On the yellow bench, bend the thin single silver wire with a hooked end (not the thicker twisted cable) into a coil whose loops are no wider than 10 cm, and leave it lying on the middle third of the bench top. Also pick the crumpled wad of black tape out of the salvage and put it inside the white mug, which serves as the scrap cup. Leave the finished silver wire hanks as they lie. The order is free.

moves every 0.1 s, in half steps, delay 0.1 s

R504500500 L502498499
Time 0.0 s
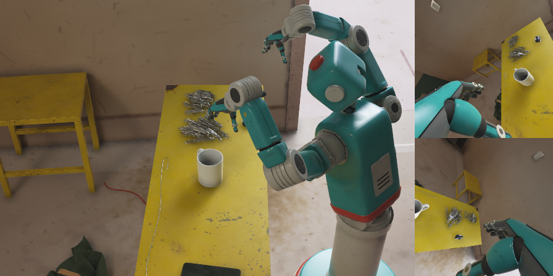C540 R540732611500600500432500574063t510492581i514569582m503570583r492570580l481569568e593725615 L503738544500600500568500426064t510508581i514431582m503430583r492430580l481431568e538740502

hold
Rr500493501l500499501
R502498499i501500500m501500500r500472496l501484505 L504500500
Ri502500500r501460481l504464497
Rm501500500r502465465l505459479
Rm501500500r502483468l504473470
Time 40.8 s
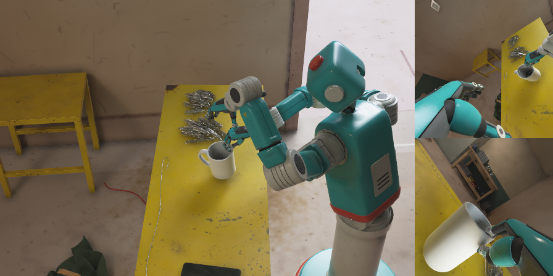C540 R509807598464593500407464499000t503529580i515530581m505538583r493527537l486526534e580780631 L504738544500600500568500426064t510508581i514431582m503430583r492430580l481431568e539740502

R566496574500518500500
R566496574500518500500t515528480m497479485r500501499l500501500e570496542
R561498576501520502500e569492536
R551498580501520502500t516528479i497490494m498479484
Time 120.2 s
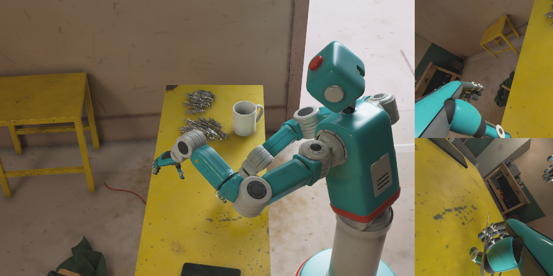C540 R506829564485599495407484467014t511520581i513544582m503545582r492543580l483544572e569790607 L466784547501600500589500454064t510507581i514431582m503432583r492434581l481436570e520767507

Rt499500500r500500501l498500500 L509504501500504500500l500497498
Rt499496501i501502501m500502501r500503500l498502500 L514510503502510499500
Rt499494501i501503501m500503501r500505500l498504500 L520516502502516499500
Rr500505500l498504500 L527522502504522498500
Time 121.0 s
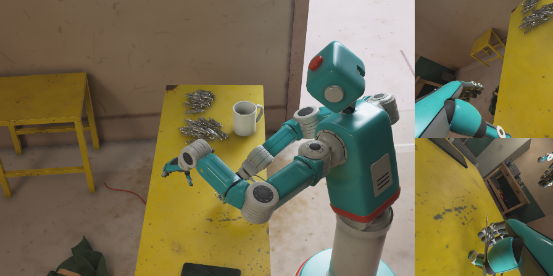C540 R506829564485599495407484467021t509516582i514547583m502547583r492547581l484548572e569790607 L473791548503600503576499435064t510508581i514431582m503430583r492430580l482432568e525767502

L539534505504534494500
Rt501498500l496502500 L541534504504534494500
L541534504505534496500
Rl496501500 L539534505503534497500
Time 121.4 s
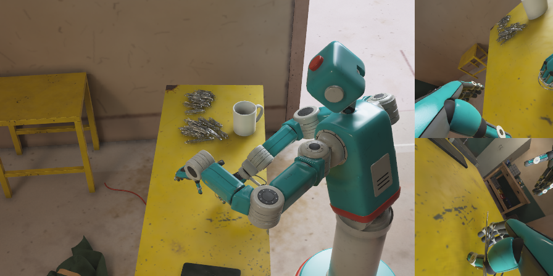C540 R506829564485599495407484467023t509514582i514547583m502547583r492547581l483549572e569790607 L481798550508600504559499419064t510508581i514431582m503430583r492430580l481432568e529768499

Rt501499500i501500499 L543536508503532497500
L545536509503528497500
Rl496501500 L547534513503520497500
Rt501499500 L547530515501512497500
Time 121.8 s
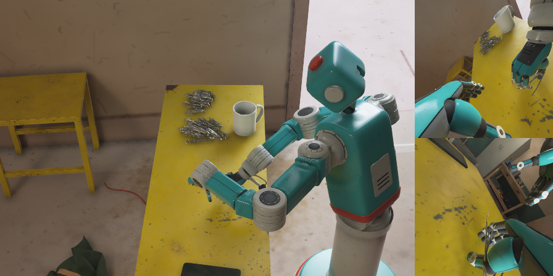C540 R506829564485599495407484467022t510514582i514546582m502547583r492547581l483549572e569790606 L490806551511599505539500408064t510508581i514431582m503430583r492430580l481432568e531768497

Rl495501500 L543526514502506499500
L536520513e502506499
L524512510
Ri500502501l495501499 L510502504500500500500
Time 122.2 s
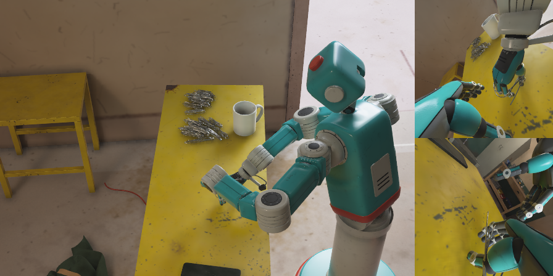C540 R506829564485599495407484467022t510515582i514546582m502547583r492547581l482549572e569790607 L498812554512599505533501406064t510508581i514431582m503430583r492430580l481432568e533768496

hold
hold
Ri501500500 L502500499
L503506501
Rl496501500 L503510503
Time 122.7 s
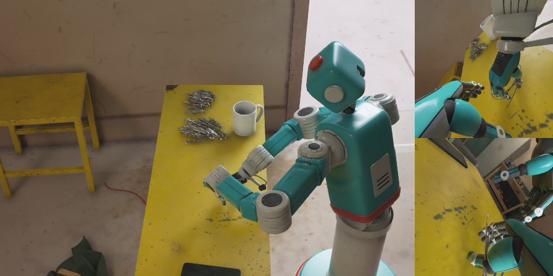C540 R506829564485599495407484467022t510515582i513548583m502547583r492547581l482548571e569790607 L499813555512599505533501406064t510508581i514431582m503430583r492430580l481432568e533768496

L503510503
Rl496501501 L504508505
Rt501498499i501500500 L506508504
L505510502
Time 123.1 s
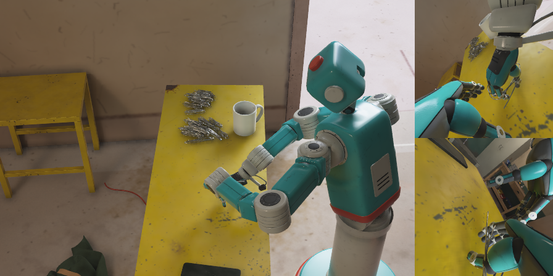C540 R506829564485599495407484467022t510515582i513548583m502547583r492547581l482548572e569790607 L499815555513599505533500406064t510508581i514431582m503430583r492430580l481432568e532768496

Ri501500500 L503510501
Rt500498500 L501510502
L502510504
Ri501501500 L503510501
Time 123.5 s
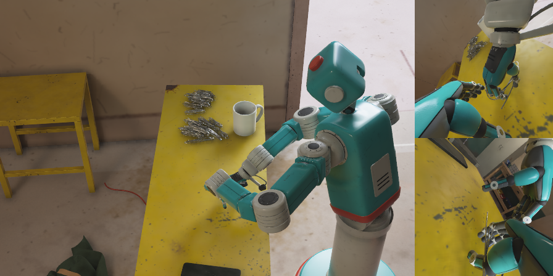C540 R506829564485599495407484467021t511515581i514546583m502547583r492547581l482548572e569790607 L500818556513599505533501406064t510508581i514431582m503430583r492430580l481432568e531769497

Rt500498501 L502510499
L502510499
Rt499498501l495501500 L500510500
L500512500i499502501
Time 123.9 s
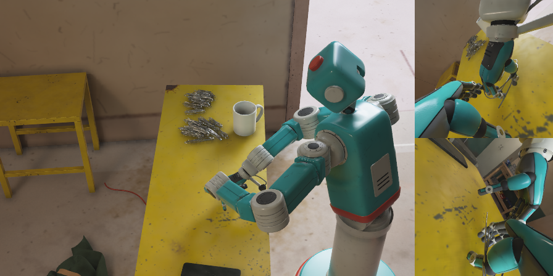C540 R506829564485599495407485467022t510514582i514546583m502547583r492547581l482548572e569790607 L500820556513599505533501406064t510508581i514430581m503430583r492430580l481432568e531769497

Rl494501500 L502512499
L502512499
Rt500501500r500502499 L502512499
Rl495500499 L501514497
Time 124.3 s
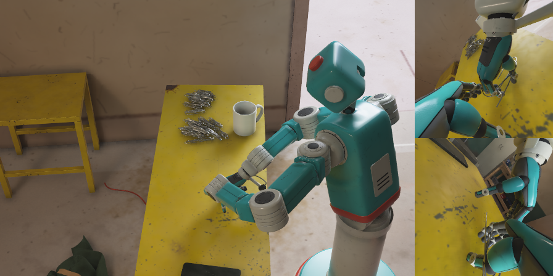C540 R507830564486599495407485467023t510513583i514546583m502547583r492546581l480548573e569790606 L499822556512599506533501406064t510508581i514429582m503430583r492430580l481432568e530769497

Ri501501501l494500499 L501514497
Rt500501499 L501512497i500503501
Ri501501500r500499501 L501512497
Rl494501500 L501514497
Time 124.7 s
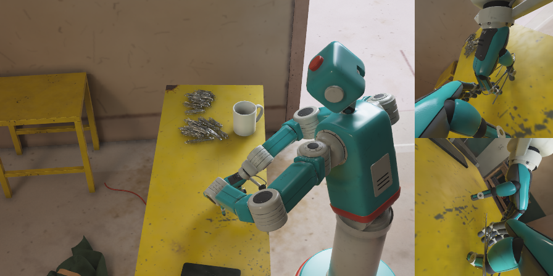C540 R507830564486599495407485467023t510514582i514548583m502546583r492548580l480547572e569790606 L499825556512599506533501406064t510508581i514429582m503430583r492430580l481432568e529769498

Rm500502500 L499514498i499503501
L499512498i499504501
L501512497
Rt500498500 L501512497i497505501
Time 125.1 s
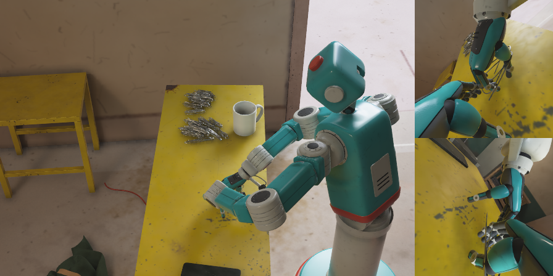C540 R506830564486599495407485467020t510516582i514547583m502546583r492547581l478547572e569790606 L498827555512599506533501406064t510508581i516429581m503430583r492430580l481432568e529770499

R503498501500500500500 L503496501i496506502
Rt500497501m501502500l495500500 Li496507502
Ri500501500 Li496507502
hold
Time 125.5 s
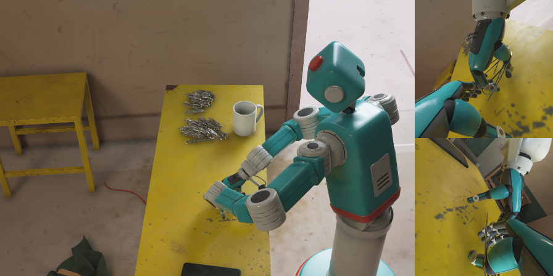C540 R506830564486599495407485467021t510516582i514547583m503547583r492547581l479548572e569790606 L499827555512599506533501406064t510508581i515430582m503430583r492430580l481432568e528770499

Rt501498500
Rm500502500l494499500
Rt501490500i500509500m500510500r500508500l497505500 L501498497i496506501
Rt501487500i500512500m500513500r500509500l498508499 L498494496i496507501
Rt501487499i500512499m500513499l498508499 L492488492i497508502
Rt501490498i500508499m500510499 L488480488i498508502
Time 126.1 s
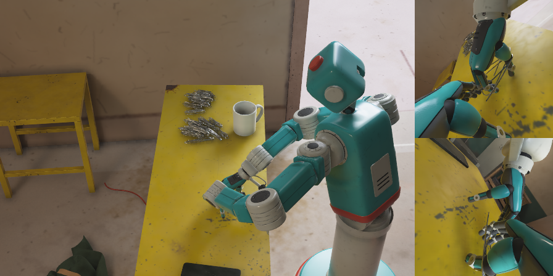C540 R506830564486599495407485467034t510509583i514553583m503553583r492553581l480552573e569790606 L498827555513599505533501406064t510508581i513431582m503430583r492430580l481432568e528769499

L489474485502496499500i498508502
Rt500498500i499500500m500502500r500496500l499498500 L492474486509488496500
R504498498t500507500i500494500m500497500l501498500 L496478491519478490500i501497499
Rt500509500i500493500m500496500l502499500 L500484496531466485500i502492498
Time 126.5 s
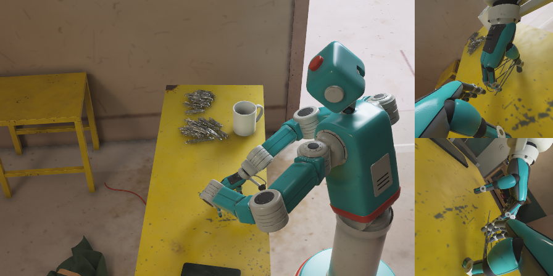C540 R506830564486599495407485467043t511506582i514559582m503559582r492555581l480555572e569790606 L496823553514599508536503407064t510508581i511439584m503430583r492430580l481432568e531769497

Rl502499500 L504488498538458482500i503492498
Rt500505499i500495500m500496500r500497500l501496500 L506490500542454480500
Rm500496500r500495500l500494500 L506492500542454480500
Rt499501500l500494500 L506494500542454480500i500499500
